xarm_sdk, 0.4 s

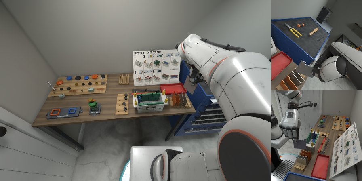R 484 -200 257, 2 -5 -100, 25 -97 5, 0, tips 21 59 176, 24 75 178, 9 65 89, -14 60 80, -31 60 72. Base. Camera 19 156 710, 66 0 -75, 1 -100 0
arm.set_servo_cartesian([483.9, -200.3, 256.8, 176.9, -0.6, 14.3])
arm.set_gripper_position(0)
arm.move_thumb(21.2, 58.5, 175.7)
arm.move_index(23.6, 74.7, 178.0)
arm.move_middle(9.1, 64.6, 89.1)
arm.move_ring(-14.2, 59.9, 79.7)
arm.move_little(-31.3, 59.5, 72.4)
base.move(0.0, 0.0, 0.0)

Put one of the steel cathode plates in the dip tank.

arm.set_servo_cartesian([486.7, -138.7, 256.5, 177.1, -2.2, 47.0])
arm.move_thumb(25.2, 87.7, 162.9)
arm.move_index(29.4, 44.0, 163.8)
arm.move_middle(9.1, 64.5, 88.9)
arm.move_ring(-14.3, 60.2, 79.3)
arm.move_little(-30.8, 59.5, 72.4)
base.move(0.0, -0.1, 0.0)
